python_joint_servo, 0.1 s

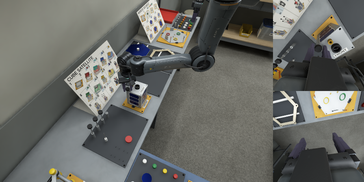R joints -18 102 -44 129 -29 -23 112, 170 -440 278, 0 0 -100, 0 -100 0, 94. L joints -6 1 23 91 -37 -85 -41, 366 356 150, -1 0 -100, -81 -59 1, 30. Torso joints 770. Base. Camera 55 901 862, 27 -59 -76, -91 -42 0
right.servo_j([-0.308, 1.786, -0.773, 2.247, -0.514, -0.394, 1.956])
right.gripper.move(0.094)
left.servo_j([-0.098, 0.010, 0.407, 1.587, -0.641, -1.491, -0.708])
left.gripper.move(0.030)
torso.move(0.770)
base.move(0.000, 0.000, 0.000)

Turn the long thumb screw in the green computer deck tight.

left.servo_j([-0.113, -0.018, 0.391, 1.613, -0.432, -1.502, -0.467])
